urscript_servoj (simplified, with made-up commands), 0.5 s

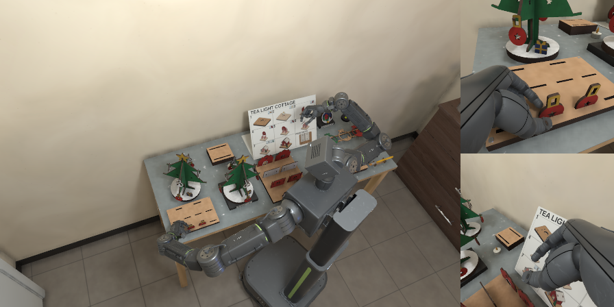R joints -30 71 60 126 111 -73 34, 370 -312 1141, -6 64 -77, 100 9 0, 8, tips 12 25 105, 13 54 106, 5 37 62, -8 34 55, -18 33 50. L joints 48 76 -83 69 160 -57 -56, 423 416 834, -24 -63 -74, -93 36 0, 8, tips 12 -25 105, 13 -54 105, 6 -37 62, -8 -33 55, -18 -33 50. Torso joints 729. Base. Camera -186 810 2436, 41 -43 -80, -68 -73 5
right: servoj([-0.5318, 1.2320, 1.0418, 2.1942, 1.9379, -1.2740, 0.5872])
right: rq_move(229)
right: set_thumb([0.012, 0.025, 0.105])
right: set_index([0.013, 0.054, 0.106])
right: set_middle([0.005, 0.037, 0.062])
right: set_ring([-0.008, 0.034, 0.055])
right: set_little([-0.018, 0.033, 0.050])
left: servoj([0.8379, 1.3334, -1.4559, 1.2010, 2.7942, -0.9934, -0.9763])
left: rq_move(230)
left: set_thumb([0.012, -0.025, 0.105])
left: set_index([0.013, -0.054, 0.105])
left: set_middle([0.006, -0.037, 0.062])
left: set_ring([-0.008, -0.033, 0.055])
left: set_little([-0.018, -0.033, 0.050])
set_torso([0.729])
set_base([0.000, 0.000, 0.0000])

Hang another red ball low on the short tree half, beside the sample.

right: set_index([0.013, 0.055, 0.106])
right: set_middle([0.006, 0.037, 0.062])
left: rq_move(255)
left: set_thumb([0.012, -0.036, 0.105])
left: set_index([0.014, -0.043, 0.106])
left: set_middle([0.005, -0.037, 0.062])
